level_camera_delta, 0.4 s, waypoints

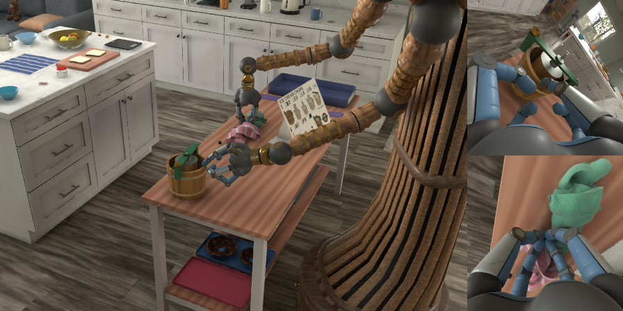R 82 1038 2120, 0 100 0, 71 0 -70, 6, tips 0 -13 178, 13 0 178, 0 13 178, -13 0 178. L -79 927 1546, -92 31 24, -30 -95 8, 15, tips 0 0 178, 34 0 132, 0 -34 132, -34 0 132. Base. Camera 1714, 1 50 87, 100 -2 0

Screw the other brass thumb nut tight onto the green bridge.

R498501502500500500494t500504498i496500498m500496497r504500498 L500501500500500499485t500495497i500500501m500500500r500500500 B500500500
